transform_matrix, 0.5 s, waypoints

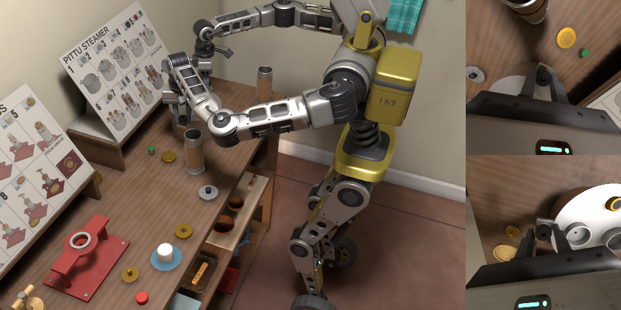R 559 -38 122, 0 -1 -100, -43 91 -1, 37. L 540 177 122, 0 0 -100, 94 34 0, 28. Base. Camera -80 1208 1051, 29 -68 -68, -92 -40 1
right matrix: -0.905 -0.425 -0.001 0.559 -0.425 0.905 -0.007 -0.038 0.003 -0.006 -1.000 0.122; gripper: 0.037
left matrix: -0.343 0.939 0.003 0.540 0.939 0.343 -0.004 0.177 -0.005 0.002 -1.000 0.122; gripper: 0.028
base: 0.000 0.000 0.000

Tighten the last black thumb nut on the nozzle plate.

right matrix: -0.899 -0.438 -0.003 0.559 -0.438 0.899 -0.008 -0.038 0.007 -0.006 -1.000 0.122; gripper: 0.021
left matrix: -0.341 0.940 0.004 0.540 0.940 0.341 -0.005 0.177 -0.006 0.002 -1.000 0.122; gripper: 0.021
